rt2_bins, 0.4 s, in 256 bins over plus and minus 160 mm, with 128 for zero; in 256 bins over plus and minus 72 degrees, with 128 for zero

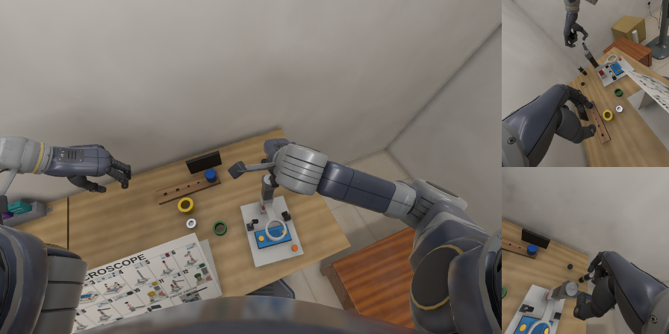R 384 -51 341, 1 1 -100, 100 9 1, 31, tips 16 15 107, 16 78 108, 6 44 74, -10 40 66, -21 39 59. L 323 331 372, 0 0 -100, -36 93 0, 34, tips 15 -22 124, 24 -71 126, 6 -71 125, -10 -40 66, -21 -39 60. Base. Head 0 60. Camera 99 1 854, 49 0 -87, 0 -100 0

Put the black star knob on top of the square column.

0 128 129 128 128 128 128 173 128 128 128 128 128 128 128 128 128 128 128 128 128 128 128 128 129 128 128 128 128 166 128 128 128 128 128 128 128 128 128 128 128 128 128 128 128 132 112 137 128 128
